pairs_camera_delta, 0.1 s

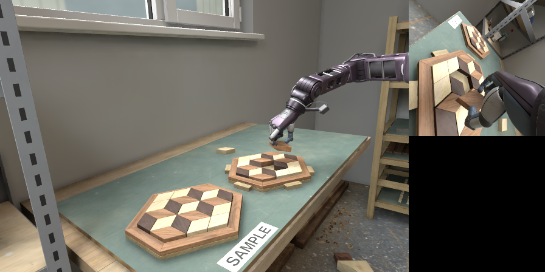R 246 29 876, -3 91 41, -88 17 -44, 21, tips 14 16 91, 14 61 92, 5 38 53, -8 36 48, -18 35 43. Base. Camera 359, -5 -96 -26

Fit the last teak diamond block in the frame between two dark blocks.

position x=-23 y=+20 z=-48 rotation rx=+0.0 ry=-12.8 rz=-2.6 grip=-15 thumb thumb_x=+0 thumb_y=+8 thumb_z=-2 index index_x=+1 index_y=-8 index_z=-3 middle middle_x=+0 middle_y=+0 middle_z=+0 ring ring_x=+0 ring_y=-1 ring_z=+1 little little_x=+1 little_y=-1 little_z=+0 | base forward=+0 left=+0 turn_left=+0.0
